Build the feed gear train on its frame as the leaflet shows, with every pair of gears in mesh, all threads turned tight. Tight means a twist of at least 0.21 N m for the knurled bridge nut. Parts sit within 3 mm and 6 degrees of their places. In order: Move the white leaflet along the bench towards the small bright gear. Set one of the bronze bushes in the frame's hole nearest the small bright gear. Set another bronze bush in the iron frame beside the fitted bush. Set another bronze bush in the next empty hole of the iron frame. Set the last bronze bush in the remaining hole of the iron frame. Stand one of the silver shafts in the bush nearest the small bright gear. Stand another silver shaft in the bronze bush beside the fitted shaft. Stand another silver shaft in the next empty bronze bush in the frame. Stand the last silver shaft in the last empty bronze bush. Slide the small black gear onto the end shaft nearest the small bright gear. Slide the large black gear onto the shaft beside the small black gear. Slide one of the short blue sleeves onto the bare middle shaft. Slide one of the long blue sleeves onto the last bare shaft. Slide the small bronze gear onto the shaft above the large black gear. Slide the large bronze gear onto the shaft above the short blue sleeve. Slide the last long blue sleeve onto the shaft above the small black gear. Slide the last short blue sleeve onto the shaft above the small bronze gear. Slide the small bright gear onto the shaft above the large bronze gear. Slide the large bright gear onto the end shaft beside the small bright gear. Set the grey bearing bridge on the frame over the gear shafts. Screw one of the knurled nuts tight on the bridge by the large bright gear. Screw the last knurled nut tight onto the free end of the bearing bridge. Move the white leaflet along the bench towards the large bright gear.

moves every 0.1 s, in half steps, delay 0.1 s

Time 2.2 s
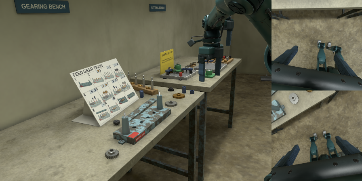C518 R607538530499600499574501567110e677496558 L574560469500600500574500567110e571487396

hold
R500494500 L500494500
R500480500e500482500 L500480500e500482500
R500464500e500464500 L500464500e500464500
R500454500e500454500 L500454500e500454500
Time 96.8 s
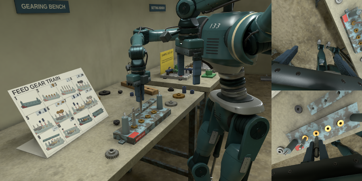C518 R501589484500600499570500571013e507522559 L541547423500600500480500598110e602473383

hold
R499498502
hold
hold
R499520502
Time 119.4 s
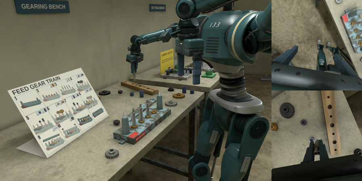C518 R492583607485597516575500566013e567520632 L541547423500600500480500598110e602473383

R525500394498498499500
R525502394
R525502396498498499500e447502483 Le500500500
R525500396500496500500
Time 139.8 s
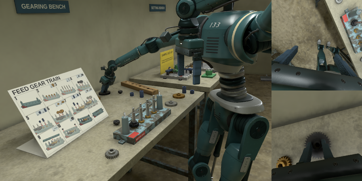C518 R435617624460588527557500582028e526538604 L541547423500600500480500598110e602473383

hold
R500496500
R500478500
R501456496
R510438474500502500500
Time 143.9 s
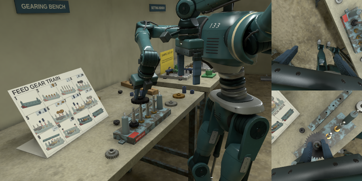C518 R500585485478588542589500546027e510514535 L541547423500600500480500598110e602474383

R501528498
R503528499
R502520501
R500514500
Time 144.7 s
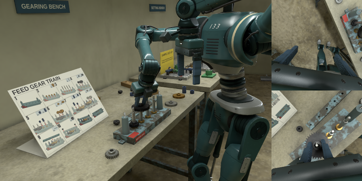C518 R500592485478588542589500547027e510518534 L541547423500600500480500598110e602474383

R501512498500502500500
R500528500500504500500
R502536501
R500534500500502500500
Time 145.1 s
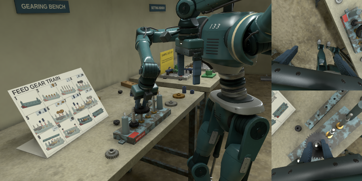C518 R500597486479588542589500545027e510521533 L541547423500600500480500598110e602474383

R501534498500504500500
R501532498
R502524501
R500516500
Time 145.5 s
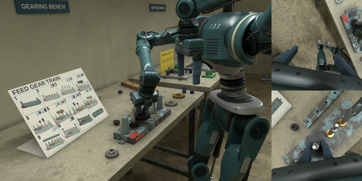C518 R500605485479588542590500543027e511525531 L541547423500600500480500598110e602474383

hold
hold
hold
R502504501
R502512501
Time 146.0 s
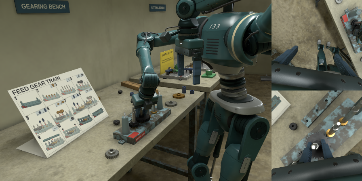C518 R500606485479588542590500543027e511526531 L541547423500600500480500598110e602474383

R500510500
R500506500500500500513
hold
hold
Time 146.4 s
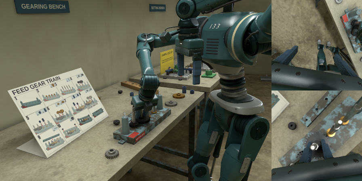C518 R500608485479588542590500543034e511527531 L541547423500600500480500598110e602474383

hold
R500498500
R500480500
R500458500
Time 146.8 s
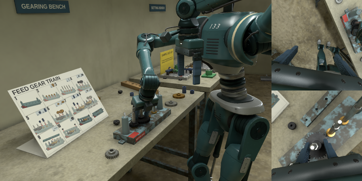C518 R500606485479588542590500543040e511527531 L541547423500600500480500598110e602474383

R500432500
R500412500
R499398502
R498400510
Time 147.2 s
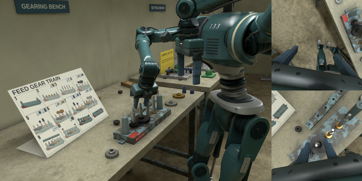C518 R500589486479588542590500543040e510516534 L541547423500600500480500598110e602474383

R496430542497498497500
R491466576493494495503
R488500599490492492500
R489520603490492492500
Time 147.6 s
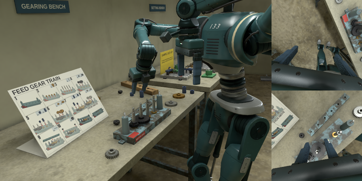C518 R498580499481591537588500547043e508509552 L541547423500600500480500598110e602474383

R489526603490492492500
R489526601492492493500
R489526601492492493500
R489528601490492492500
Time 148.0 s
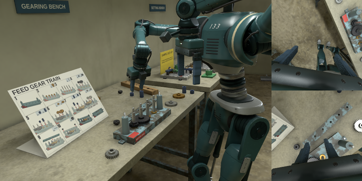C518 R495586524484594529585498553043e510511578 L541547423500600500480500598110e602474383

R489526601490492492500
R489526601490492494500e552510607
R489526601490492494500e559510599
R489526601490492492500e566512593
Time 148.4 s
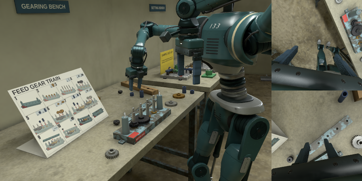C518 R493591544487597521582498558043e521514601 L541547423500600500480500598110e602474383

R489526601490492492500e570516584
R488524601490492494500e572516574
R488524601491492494500
R489526601492490493500
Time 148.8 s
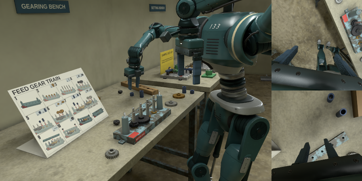C518 R490596566491599513578499563043e536518617 L541547423500600500480500598110e602474383

R489526601490490492500
R489526601490492492500
R489524601490492492500
R488524599490490494500
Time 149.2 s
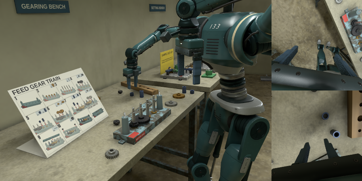C518 R487602588496600506574499568043e548521625 L541547423500600500480500598110e602474383

R488526588491492494500
R492528574493494495500
R495528545495496496500
R498526525
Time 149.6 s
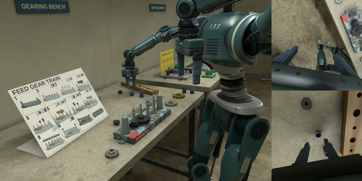C518 R485608603500600500570500571043e551523627 L541547423500600500480500598110e602474383

R499516508500498500500
hold
hold
hold
hold
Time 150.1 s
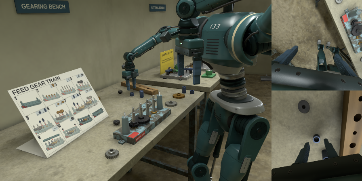C518 R485610604500600500570500572043e551523626 L541547423500600500480500598110e602474383

R500518500
R500536500e485500494
R500542500
R500532500
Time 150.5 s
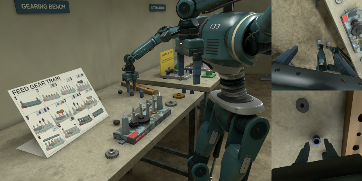C518 R485615604500600500570500572043e548524625 L541547423500600500480500598110e602474383

R503520499
R500506500
hold
R500500500500500500460
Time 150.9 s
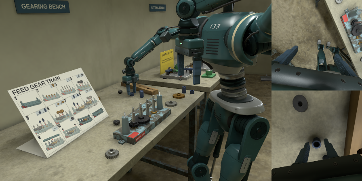C518 R485618604500600500570500572043e547524625 L541547423500600500480500598110e602474383

R500500500500500500460
R500500500500500500462
hold
hold
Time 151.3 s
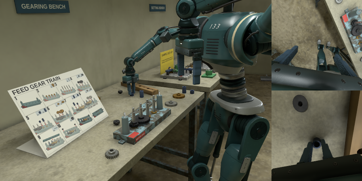C518 R485618604500600500570500572026e547524625 L541547423500600500480500598110e602474383

hold
R500496500
R500478500
R500458496
R504442474
R511438446
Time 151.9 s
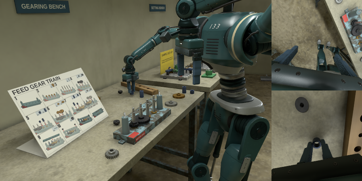C518 R486610602500600500570500572026e550523626 L541547423500600500480500598110e602474383

R517448421
R522464403
R523472395500500500500e472490484
R521474394e465484480
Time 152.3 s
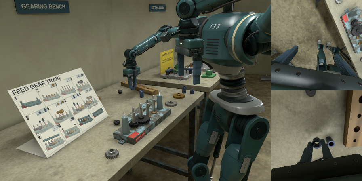C518 R490601583500600500570500572026e548521625 L541547423500600500480500598110e602474383

R520474396
R522474397
R521474394
R523476395
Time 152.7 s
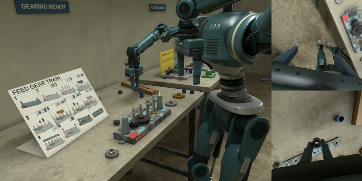C518 R495596560500600500570500572026e538518619 L541547423500600500480500598110e602474383

R522474397e441480448
R522474397
R520472396
R520474396
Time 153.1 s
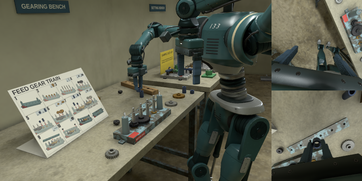C518 R499591540500600500570500572026e525515606 L541547423500600500480500598110e602474383

R520474396
R520474396e450480415
R520474396e456478411
R519476398e462484412
